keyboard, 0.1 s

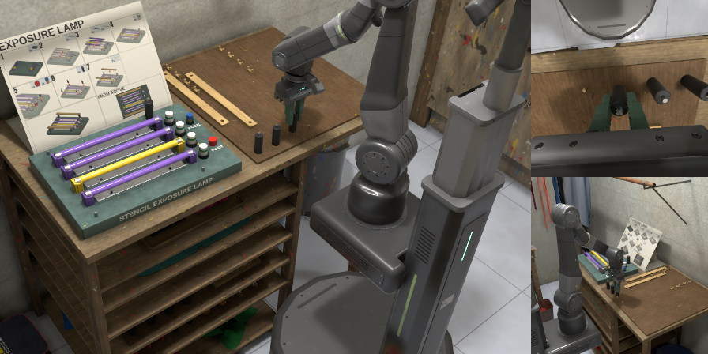R 129 1065 1479, 0 100 0, -78 0 -63, 21. Base. Camera 1135, 3 65 76, 100 -5 0

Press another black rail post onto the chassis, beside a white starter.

> r18 x20
